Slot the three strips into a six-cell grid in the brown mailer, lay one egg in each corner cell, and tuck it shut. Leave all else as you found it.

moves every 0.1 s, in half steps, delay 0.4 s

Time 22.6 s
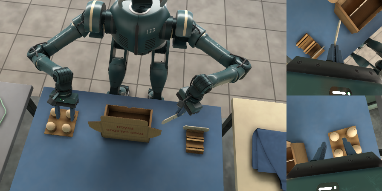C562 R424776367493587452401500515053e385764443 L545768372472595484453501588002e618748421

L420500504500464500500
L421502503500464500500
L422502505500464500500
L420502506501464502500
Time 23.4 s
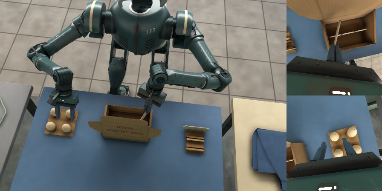C562 R424776367493587452401500515053e385764443 L510768375484594471414501550002e592743402

L439500504501472502500
L455500503500478500500e446480500
L476500503e473484502
hold
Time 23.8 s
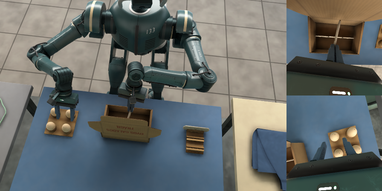C562 R424776367493587452401500515053e385764443 L493769376492594468403501526002e573736397

hold
hold
L499516490499500503500
L498532482
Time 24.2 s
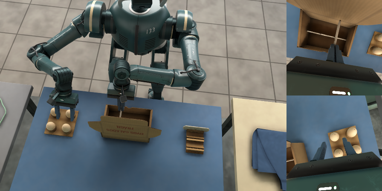C562 R424776367493587452401500515053e385764443 L485769377497594467401501513002e561732397

L502538485
L500532494
L499530498
L499532498
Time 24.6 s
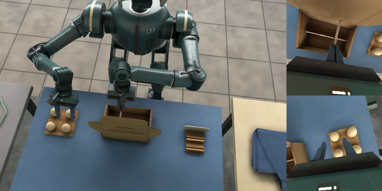C562 R424776367493587452401500515053e385764443 L485771376495594467401500513002e562733396

L500532500
L500530500
L500530500
L500530500
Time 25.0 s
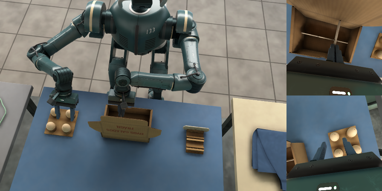C562 R424776367493587452401500515053e385764443 L484779374495594467401500513002e562737396

L500526500
L500520500500500500514
L502512499
hold
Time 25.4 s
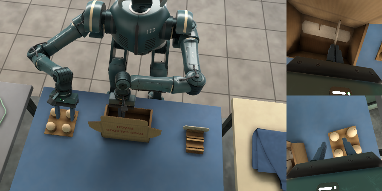C562 R424776367493587452401500515053e385764443 L484786374495594467401499513002e563741396

hold
hold
hold
hold
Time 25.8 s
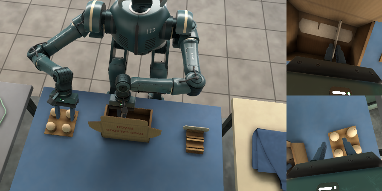C562 R424776367493587452401500515053e385764443 L485789374495594467401499513016e563743395

L500500500500500500496
hold
L500500500500500500497
hold
L500500500500500500497
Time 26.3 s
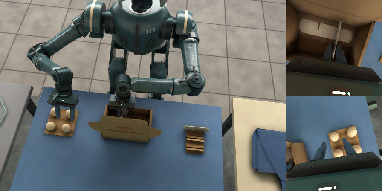C562 R424776367493587452401500515053e385764443 L485789374495594467401499513016e563743395

hold
L500500500500500500497
hold
hold
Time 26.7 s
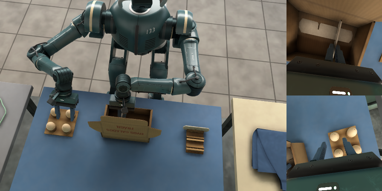C562 R424776367493587452401500515053e385764443 L485789374495594467401499513004e563743395

L500500500500500500506
hold
hold
hold
hold
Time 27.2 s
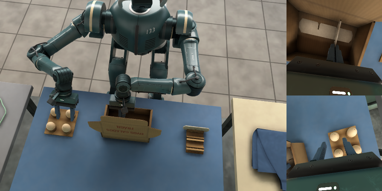C562 R424776367493587452401500515053e385764443 L485789374495594467401499513002e563743395

L498478501
L499452503
L500428508
L508418512500504500500
L533434511502516499500
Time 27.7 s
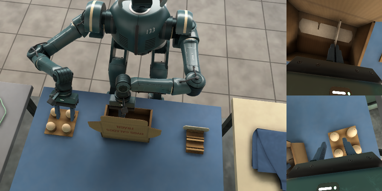C562 R424776367493587452401500515053e385764443 L485789374495594467401499513002e563743395

R503500501500502500534 L560460504502526499500
R512498505503508495500 L577482497500532500500
R524494511503518491500 L580494494500536500500
R534490515505524488500e514488477 L582500494501536497500
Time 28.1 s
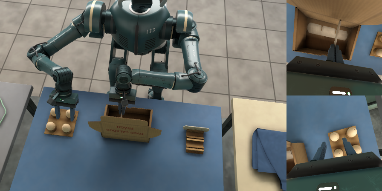C562 R424776367493587452401500515053e385764443 L486773376494594467401500516002e563736396

R538488515508528485500e511474476 L582500494499536498500
R539490517508530485500e513474475 L582500494500536500500
R539490519508530485500e512474477 L582500494500536500500
R543490518507530483500e514472477 L582498494499536498500
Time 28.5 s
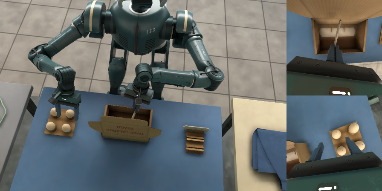C562 R428775369493589454403505524076e386764441 L503769375486594470408500540002e581736399

R542492514507532483500e512476479 L580498496499536498500
R541494510506532486500e514478479 L582500495500536500500
R544496507504532486500e516478478 L582500495500536500500
R545498503504532486500e518476478 L581500492499536498500
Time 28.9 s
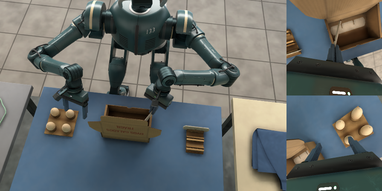C562 R436773373494592461412513545087e388759436 L521769374479594474423500564002e600740406

R546500498503532489500e523474474 L578500488499536498500
R547502496503532489500e527476473 L574504481501536497500
R547504496503532489500e528476475 L569506474499536498500
R544504495501532489500e525474478 L563510466499538498500
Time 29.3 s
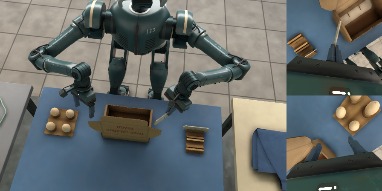C562 R446772375495594466428520566087e392754431 L539769373473594481443500582002e614743417

R544502495501534489500e525474480 L561514460499538498500e502504499
R547504496502534487500e529476478 L558516457500536500500e495508491
R547502496502532487500e530476480 L555514454497536499500e488504487
R546502494501532489500e531482480 L555514454497536499500
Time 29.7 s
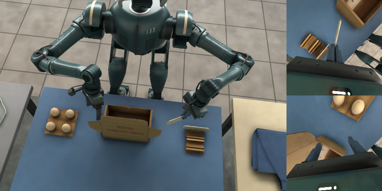C562 R456772374495595470448524582087e398748426 L555770368470595489468501595002e621745424

R546502494501532489500e535494479 L552514457499534498500
R555508494505532490500 L541526464499526498500
R562510489509532489500 L528536475499518498500
R571514484514530490500 L515542487497510499500
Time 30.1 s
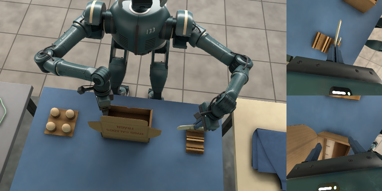C562 R467773373496596472473526593087e404743421 L567773358468595498495500600002e620746422

R576518483517526493500 L503540497
R568518483515520495500 L500526500
R551512488511514495500
R525506494505508496500
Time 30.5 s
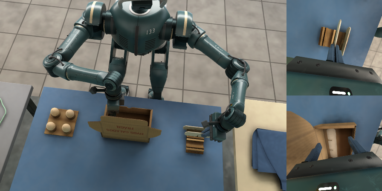C562 R479774371497598478498522598087e414742415 L575780351469595504513500599002e616748418

hold
hold
hold
hold
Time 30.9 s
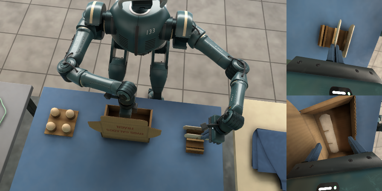C562 R493778368499599489513511599087e430743410 L576784351469595504514501599002e616750419

L498506501502500499500
L494512502
L496514501502502499500
L500514500
L500516500
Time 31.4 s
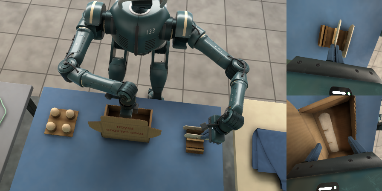C562 R493778368499599489513511599087e431743410 L575784351469595504513501599002e616750419

L500516500
L500510500
hold
hold
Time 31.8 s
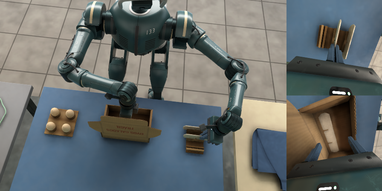C562 R493778368499599489513511599087e430743410 L575787351470595505514499599002e616751418

R501520496504498499500 L500500500500500500524
R501540491508496498500
R503548491510496499500
R503542491508498500500
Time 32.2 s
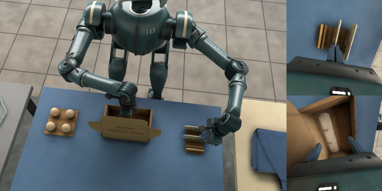C562 R493778368499599489513511599087e430743410 L575789351470595505514499599002e616751419

R503536495506498498500
R499532498506500498500
R498528501506500500500
R500524500
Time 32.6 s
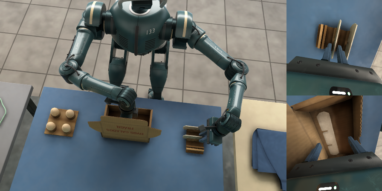C562 R493785367500600494511506599087e432746409 L575789351470595505514499599023e616751419

R500516500502500499500
R500506500
hold
hold
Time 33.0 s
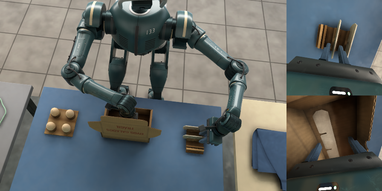C562 R493792366501600499511501599087e433750409 L575789351470595505514499599026e616751419

R500504500
R500510500500500500497
hold
hold
R500502500500500500497
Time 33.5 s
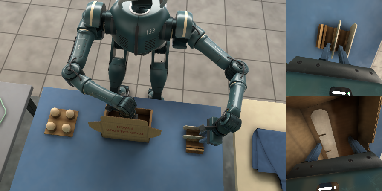C562 R493794366501600500511500599087e433751409 L575789351470595505514499599026e616751419

hold
R500502500500500500497
hold
R499500498500500500497
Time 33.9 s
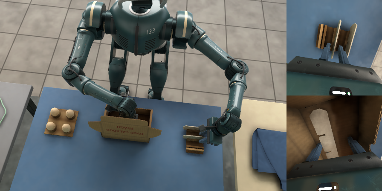C562 R493795366501600500511500599084e433752409 L575789351470595505514499599026e616751419

hold
R500500500498500501497
hold
R500502500500500500497
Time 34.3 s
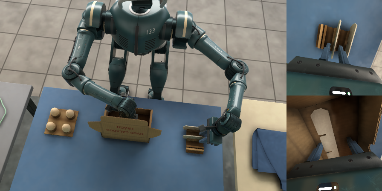C562 R493795366501600501511499599078e433752409 L575789351470595505514499599026e616751419

hold
R500500500500500500497
hold
R499500498500500500497
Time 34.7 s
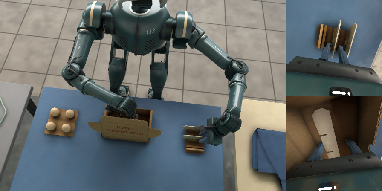C562 R493795366501600500511500599072e433752409 L575789351470595505514499599026e616751419

hold
R500500500500500500497
hold
R500500500500500500497
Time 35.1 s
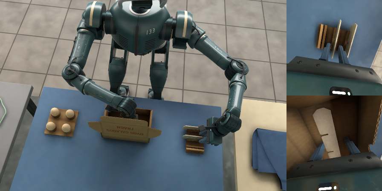C562 R493795366501600500511499599066e433752409 L575789351470595505514499599026e616751419

hold
R500500500500500500497
hold
R500500500500500500497
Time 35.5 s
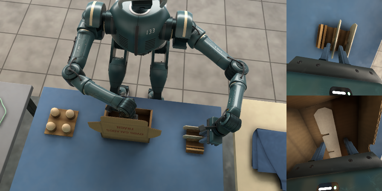C562 R493795366501600501511499599060e433752409 L575789351470595505514499599026e616751419

hold
R500500500500500500497
hold
R500500500500500500497
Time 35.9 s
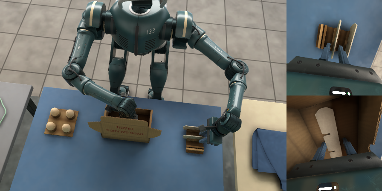C562 R493795366501600501511499599054e433752409 L575789351470595505514499599026e616751419

hold
R500500500500500500497
hold
hold
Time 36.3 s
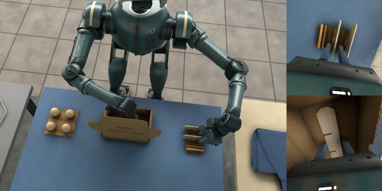C562 R493795366501600501511499599048e433752409 L575789351470595505514499599026e616751419

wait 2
R500486500
R500468500498500501500 L500496500
R501448504496500501500 L500478500
R501434510494500500500 L498458501
R500426513491494499500e485450505 L495436504501496502500
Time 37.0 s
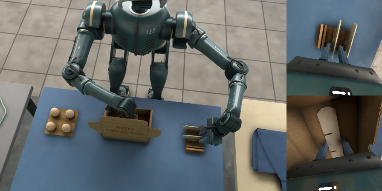C562 R493795366501600501511499599044e433752409 L575789351470595505514499599026e616751419

R500428515491488497500e483448505 L490424507503492503500
R501448516489478493500e475468508 L476438518508484506500
R499470517488470489500 L460462527511474509500
R497482518490468488500 L455476531514470510500
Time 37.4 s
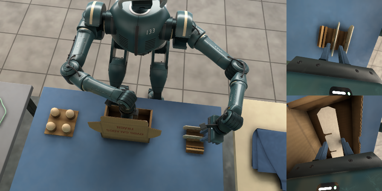C562 R493782367501600497510503599044e432746409 L575783351470595505514499599026e616750418

R498480520490468488500 L455476531514470512500
R500480519488466489500 L455478531514470512500
R500482519488466489500 L456478533514470512500
R499484517488468489500 L455476531514470512500
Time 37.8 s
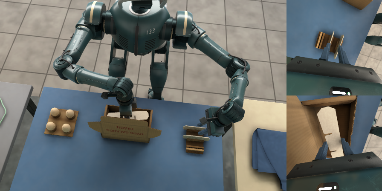C562 R493772371508599489492512599044e426739411 L568771356464593506499494600026e616746418

R498486513488468489500 L455476531514468512500
R497490509488468489500 L454478529514468512500
R497494505488468487500 L454478529514470512500
R497496503486468488500 L454476529514470512500
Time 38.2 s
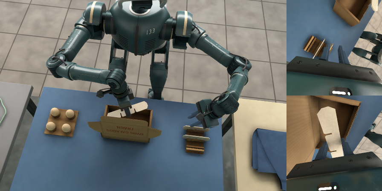C562 R493768375520596483469522592044e419741413 L559766363455589506477482596026e618746420

R496496501486468488500 L454476529514470512500
R497496503486468490500 L453480529514470512500
R496496501486468490500 L449484531514468512500
R497496503486468488500 L445486532514468512500
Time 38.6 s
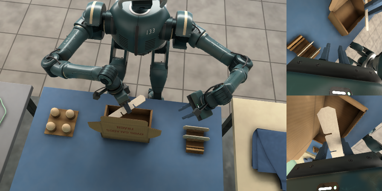C562 R492766377534592481451535580044e412744416 L548761369446584503457470585026e620746422

R497494503486470488500 L442490530514470512500e504490505
R497494503484470488500 L441494531514470512500e500494500
R497496503484468488500 L439496532514470512500e497494497
R495496504486468490500 L436496530514470512500e493494492
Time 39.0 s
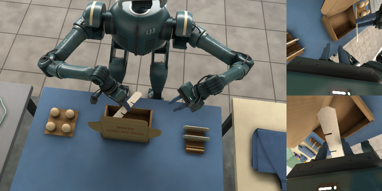C562 R491765377546586480437548561044e406749419 L538756376439579497441457569026e621746424

R495494504486468490500 L436494530514470510500
R497496505486468488500 L437496532514470510500
R495496506486470488500 L437496532514468512500
R497496505489476491500 L437496532514468512500
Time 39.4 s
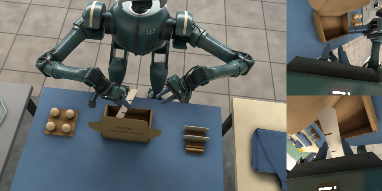C562 R490764378559579483430560538044e402754423 L524755383434574490432446549026e621745424

R499496503492482494500 L441496531514470512500
R498498501495490497500 L451498526511476509500
L464498518509482508500
L481498508
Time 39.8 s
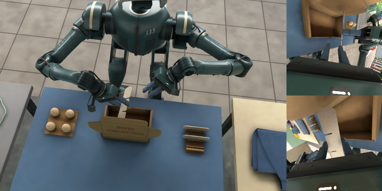C562 R489763379568572490429569515044e400758425 L510754390431570481428436526026e617742420

hold
L500500500
hold
L498502501
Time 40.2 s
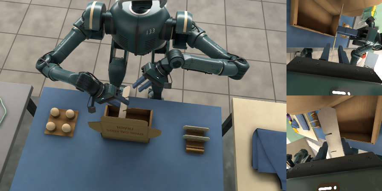C562 R489762379570570492430571508044e400760425 L500754396430567475429430510026e611739415

L489512497
L477524494
L472530492497502499500
L472530490
L472528490
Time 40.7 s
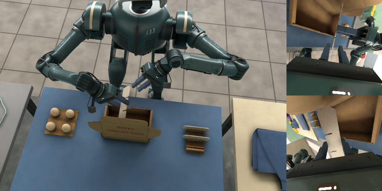C562 R489762379570571492430571508044e399760425 L500754396430567475430430510026e611739414

L477524493
L486512496
hold
L500500500
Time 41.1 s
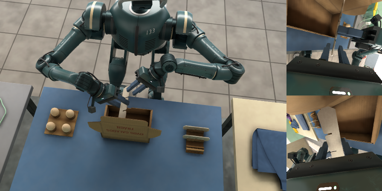C562 R489762379570571492430571508044e399760425 L494760394430567475429430511026e606741410

L500500500500500500496
hold
L500500500500500500496
hold
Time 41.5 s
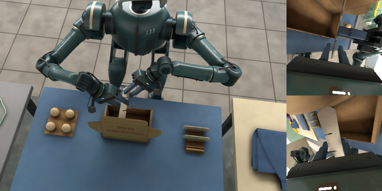C562 R489762379570571492430571508044e399760425 L491762393430567475429430511026e604743408

L500500500500500500496
hold
L500500500500500500496
hold
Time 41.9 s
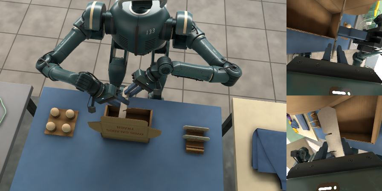C562 R489762379570571492430571508044e399760425 L491762393430567475429430511018e604743408

L500500500500500500497
hold
L500500500500500500497
hold
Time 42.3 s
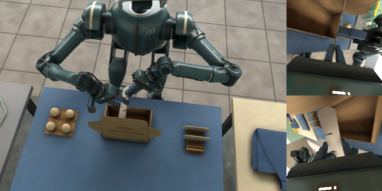C562 R489762379570571492430571508044e399760425 L491763393430567475429430511010e604743408

hold
hold
R500500500500500500526
L500502500502500499506
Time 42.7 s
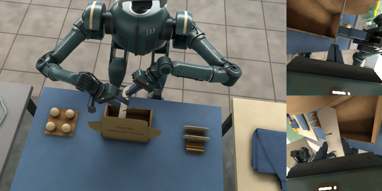C562 R489762379570571492430571508044e399760425 L491762393430567475429430511002e604743408

hold
L500500500500500500500
hold
hold
R490490501
